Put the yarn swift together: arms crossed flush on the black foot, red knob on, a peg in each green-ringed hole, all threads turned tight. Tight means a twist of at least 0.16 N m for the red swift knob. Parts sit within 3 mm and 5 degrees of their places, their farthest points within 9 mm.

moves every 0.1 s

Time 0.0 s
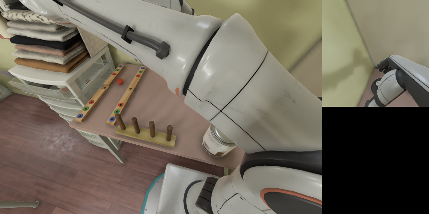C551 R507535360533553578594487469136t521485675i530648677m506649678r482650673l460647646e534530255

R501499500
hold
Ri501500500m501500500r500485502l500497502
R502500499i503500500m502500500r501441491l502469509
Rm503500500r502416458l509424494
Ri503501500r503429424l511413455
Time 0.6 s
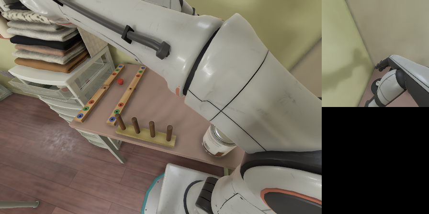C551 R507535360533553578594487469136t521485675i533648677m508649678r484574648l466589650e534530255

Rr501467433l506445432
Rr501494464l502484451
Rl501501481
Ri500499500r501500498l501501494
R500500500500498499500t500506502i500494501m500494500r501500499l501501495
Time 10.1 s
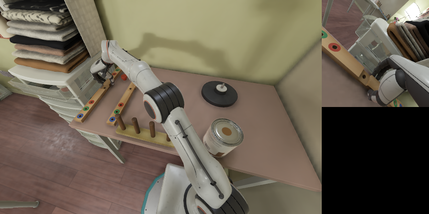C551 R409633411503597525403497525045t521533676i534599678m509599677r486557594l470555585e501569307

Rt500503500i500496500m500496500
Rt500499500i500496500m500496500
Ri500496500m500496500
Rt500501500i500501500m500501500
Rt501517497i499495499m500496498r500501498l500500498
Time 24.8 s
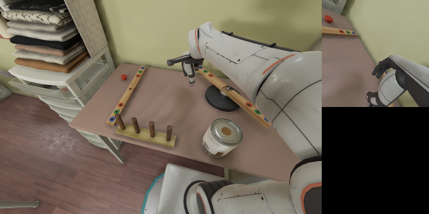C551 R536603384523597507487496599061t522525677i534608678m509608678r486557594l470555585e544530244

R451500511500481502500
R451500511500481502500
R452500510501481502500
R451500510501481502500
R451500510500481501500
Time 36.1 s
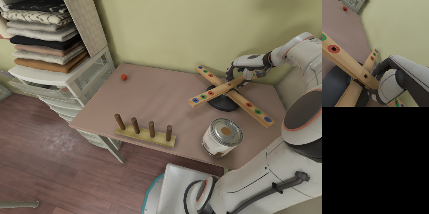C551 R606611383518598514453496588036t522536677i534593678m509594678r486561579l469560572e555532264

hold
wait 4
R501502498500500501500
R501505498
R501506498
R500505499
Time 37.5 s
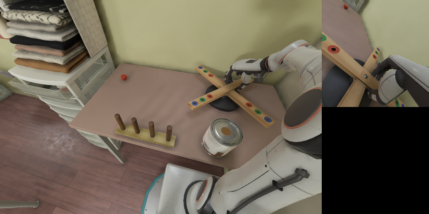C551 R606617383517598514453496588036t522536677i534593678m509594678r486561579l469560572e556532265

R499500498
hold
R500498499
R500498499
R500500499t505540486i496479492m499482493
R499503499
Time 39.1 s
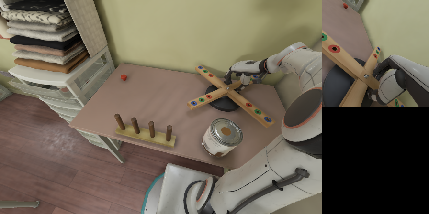C551 R606619383517598513454496589039t522534677i533595678m509595678r486561579l469560572e556533265

Rt500499500i500502500m500502500
Rt500499500i500502500m500502500
Rt500496500i500506500m500506500r500499502l500499502
Rt500492500i500509500m500509500r500496504l500500504
Rt499495500i500507500r500497509l500498505
Rr500499506l501497508
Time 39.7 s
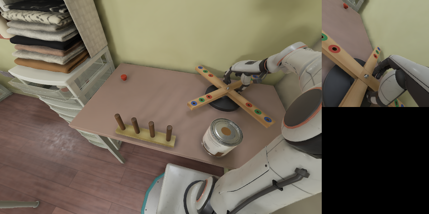C551 R606618383517598513454496589057t522527677i533605678m510605679r486557586l469558577e556533265

Rr500500504
R499496499t500501500i501500500r500500503l501500504
R499489499r500500503l501500502
R499478499t500499500i500502500m499501500r500500503l501500502
R499468499499500501500i500502500r500500503
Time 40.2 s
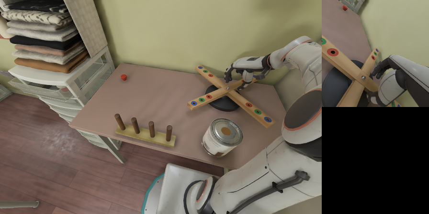C551 R606614383517598513454496589056t521528677i534605678m509606679r486557590l470556583e556532265

R489467502r500500503l500499502
R469477507499499502500
R453489510499499503500m500500499
R448496512499499502500r500500501
R447498512499499502500
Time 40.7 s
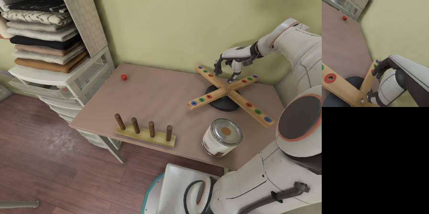C551 R585604388513599511453496588059t521526677i534607678m509606678r486557594l469555585e551531262

R447499511
R448499511500500502500
R447499511
R447499511500499502500
R447499511500499502500
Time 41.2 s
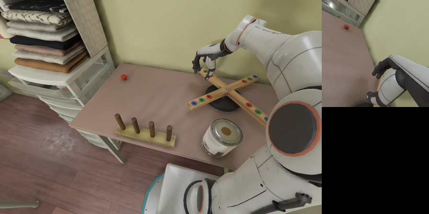C551 R559604394511599510453496588059t521526677i534607678m509606678r486557594l469555585e547531261

R449499512500499502500
R447499512
R448499512500500502500
R448499511500500502500
R447499511500499503500
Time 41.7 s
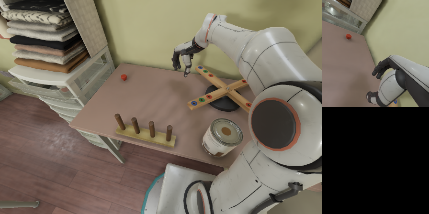C551 R527604402508599509452496588059t521526677i534607678m509606678r486557594l469555585e544532266

R448499511
R448499512
R449499512501500502500
R449499511500499503500
R449499511
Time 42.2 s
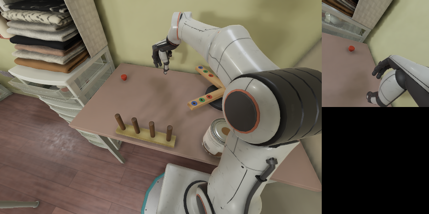C551 R498604409505600508451496587059t521526677i534607678m509606678r486557594l469555585e538534275

R448499512500500502500
R447500512500500502500
R450502511501499503500
R449505511501499503500
R450508511500500502500
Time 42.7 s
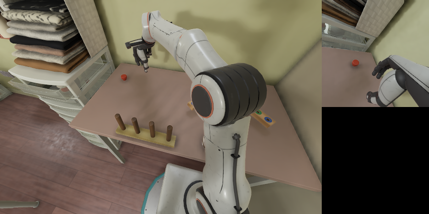C551 R472605415502600507451495587059t521526677i534607678m509606678r486557594l469555585e528541288

R451512511500500502500
R452516511500499502500
R453519511500499503500
R456520510
R461518509501500502500
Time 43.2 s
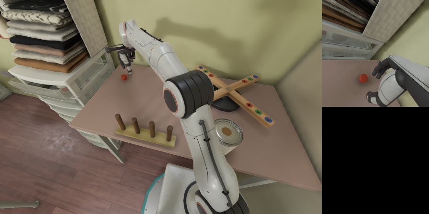C551 R445614422500600505450496587059t521526677i534607678m509606678r486557594l469555585e515554301

R469513507501500502500
R478509505
R489505503
R497501501
hold
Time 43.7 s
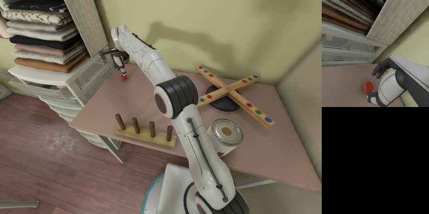C551 R434619424498600505450495587059t521526677i534607678m509606678r486557594l469555585e509561305

hold
hold
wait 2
R502498499
hold
R502498499
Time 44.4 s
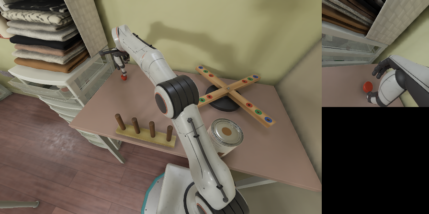C551 R435619425498600505450494587059t521526677i534607678m509606678r486557594l469555585e509561305

hold
hold
R501506499
R501514498
R501519498
R500518499
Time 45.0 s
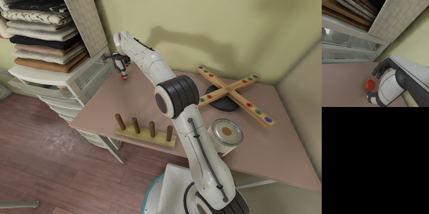C551 R435626425498600505450494587059t521526677i534607678m509606678r486557594l469555585e510561305

R501515499
R501513498
R501507498
hold
hold
R501498499t500504500i500497500m500498500
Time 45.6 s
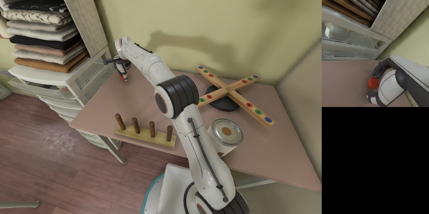C551 R435631424498600505450494586059t521526677i534607678m509606678r486557594l469555585e510561305

Rt500509500i500491500m500492500
Rt500513500i500487500m500489500
Rt500512500i500488500m500489500
Rt500504499i500497499m500499500l501500499
Rt501514496i499493498m500495498r500500497l501501497
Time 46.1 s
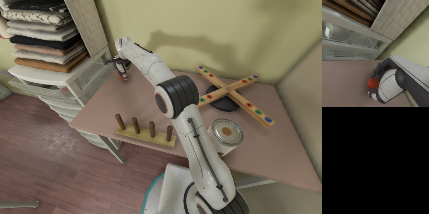C551 R435631425498600505450494587036t521538677i534595678m509595678r486557594l470555585e510561305

Rt503527492i498487496m500489496r500500496l501501496
Rt503532489i497483495m500485494r500500496
R501498499t503531490i497482495r500500496l501501496
R501494499t504533488i497480494m499484494r500500496
R501489499t504533489r500500496l501501497
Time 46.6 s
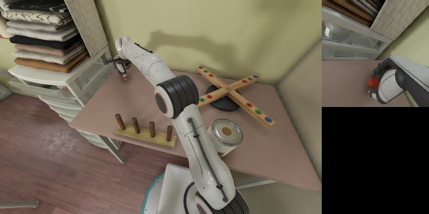C551 R435630425498600505450494587032t521541676i534594678m509594677r486557588l470557579e510561305

R501485499r500501496l500501497
R500484498
R500483499t503531489i498482495m500486495r500501496l500501497
R500483499t503529490i498483495m500487495r499501496l500501497
R501484499t503528491i498484496m500488496l500501497
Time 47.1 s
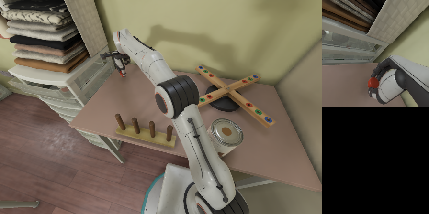C551 R434622425498600506450494587032t521541676i534594678m508594677r486558582l470558574e510561305

R501487498t503527492r499502498
R501492498t502526492i498485496
Rt502525492m500488496r500502499l500500499
Rt502524493i498486496m500489496r500502499
Rt502523493
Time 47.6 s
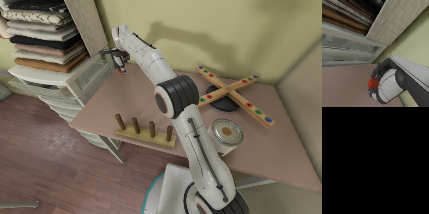C551 R435619424498600505450494587032t521541676i534594678m508594677r486561580l469559572e510561305

R502498499m500490496
R507494497i497487496
R514490495
R524484492t503524493i498486496m500489496
R533480489t503526492i498485496m500488496
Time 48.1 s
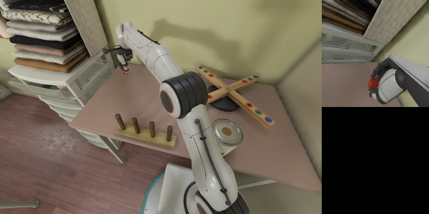C551 R442615422498600506450494586032t521540676i534594678m509594677r486561579l469559572e513556302

R541474487t503528491i498484495m500487495
R545473486
R547475486t503527492m499488496
R548478485499499500500i497485496
R550482485
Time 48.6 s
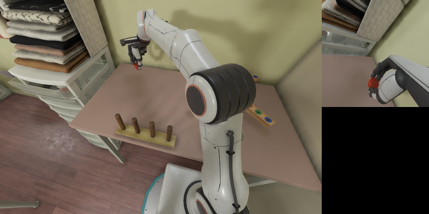C551 R466602415497600506450493586032t522540676i534594678m508594677r486561579l469559572e526543290

R552487484
R552492484
R552496484
R553498484
R553499484t502526492
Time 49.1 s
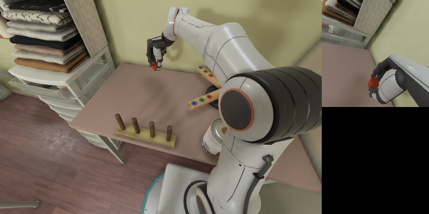C551 R495599407497600506450493586032t522540676i533594678m508594677r486561579l469559572e537535276

R553499484
R552500485
R552499485
R553499484
R554499484
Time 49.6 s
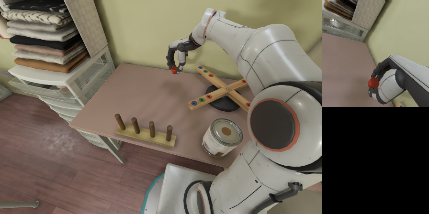C551 R523599399497600506450493586032t521540676i533594678m508594677r486561579l469559572e543532266

R553499484
R553499485
R552500485
R554500484
R553499485
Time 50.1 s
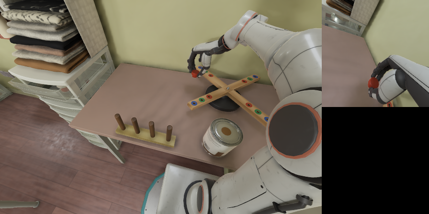C551 R551599390498600506450493586032t521540676i533594678m508594677r486561579l469559572e547531261

R552499485
R553500485
R554500485
R553500485
R552500485
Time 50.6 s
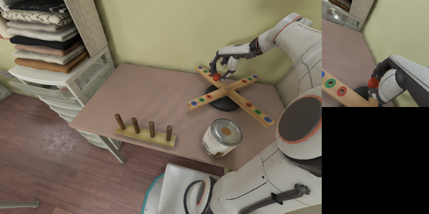C551 R580600382498600506450494586032t521540676i533594678m508594677r486561579l469559572e551531262

R552502485
R545508488
R534513491
R518516495
R506514498
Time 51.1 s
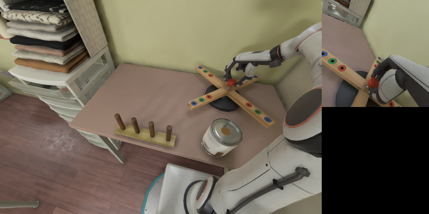C551 R597606377498600505450495586032t521540676i533594678m508594677r486561579l469559572e557533266

R500509499
hold
hold
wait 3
R499499499
R498500499
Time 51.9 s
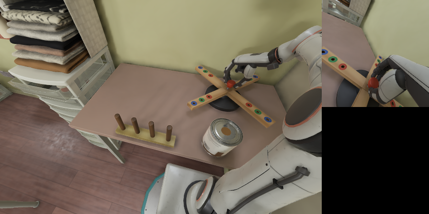C551 R597607377499600505450495586032t521540676i533594678m508594677r486561579l469559572e557533266

hold
hold
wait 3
Rt501525493
hold
hold
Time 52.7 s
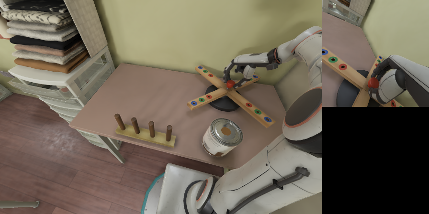C551 R597607377499600505450495586032t521540676i533594678m508594677r486561579l469559572e557533266

R500501500
R500504500
R499505499i498486496m501489496
R499504499
R500503499t502525493m500490496
